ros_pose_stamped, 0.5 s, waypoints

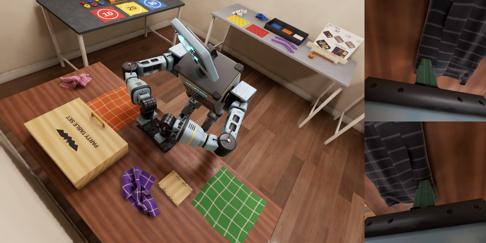R 525 -74 34, 0 0 -100, 100 -9 0, 0. L 538 74 34, 1 -1 -100, -100 9 -1, 0. Base. Camera 1048 412 1005, -58 -29 -76, -63 75 19
right_pose: {position: {x: 0.5251, y: -0.0736, z: 0.0342}, orientation: {x: 0.739, y: 0.673, z: 0.001, w: 0.001}}
right_gripper: {position: 0.0000}
left_pose: {position: {x: 0.5379, y: 0.0738, z: 0.0344}, orientation: {x: -0.675, y: 0.738, z: -0.006, w: 0.000}}
left_gripper: {position: 0.0000}
base: {forward: 0.0000, left: 0.0000, turn_left: 0.000}

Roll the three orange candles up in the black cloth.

right_pose: {position: {x: 0.5044, y: -0.0714, z: 0.0321}, orientation: {x: 0.739, y: 0.674, z: -0.001, w: 0.001}}
left_pose: {position: {x: 0.5177, y: 0.0757, z: 0.0322}, orientation: {x: -0.675, y: 0.738, z: -0.004, w: -0.001}}
